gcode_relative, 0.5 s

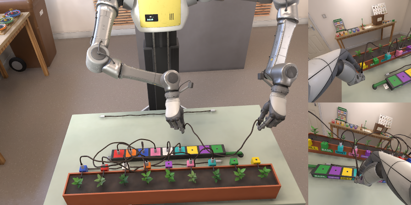R 642 73 110, 15 31 -94, 95 -32 4, 0, tips 16 38 136, 17 61 137, 7 49 67, -12 47 60. L 719 384 187, 2 -40 -92, -100 0 -2, 0, tips 17 -38 135, 17 -61 137, 7 -48 68, -11 -47 60. Base. Camera 1483 -14 995, -76 -3 -65, 1 100 -6

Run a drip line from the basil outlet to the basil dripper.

T1 G91 G1 X46.8 Y101.0 Z2.1 A5.4 B-0.8 C-1.0 S0.0
T2 G91 G1 X83.7 Y-73.8 Z-5.0 A-5.5 B-0.2 C-0.3 S0.0
